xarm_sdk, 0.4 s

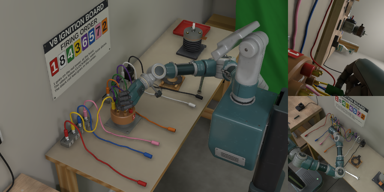R 563 -26 135, 80 48 -35, -50 86 2, 3, tips 18 34 106, 18 58 107, 7 45 63, -10 42 56, -22 42 51. Base. Camera -128 1003 1209, 36 -68 -64, -88 -48 0
arm.set_servo_cartesian([563.1, -26.1, 134.9, 176.2, 69.4, -153.2])
arm.set_gripper_position(23)
arm.move_thumb(18.0, 33.9, 105.7)
arm.move_index(18.4, 58.1, 107.1)
arm.move_middle(6.6, 45.0, 62.6)
arm.move_ring(-9.9, 42.4, 55.9)
arm.move_little(-21.9, 42.2, 50.9)
base.move(0.0, 0.0, 0.0)

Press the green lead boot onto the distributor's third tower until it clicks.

arm.set_servo_cartesian([561.2, -24.8, 119.6, 179.9, 69.8, -149.7])
arm.set_gripper_position(0)
arm.move_thumb(19.7, 49.6, 96.8)
arm.move_index(21.6, 43.3, 98.6)
arm.move_ring(-10.1, 42.6, 55.8)
arm.move_little(-21.3, 41.8, 51.2)
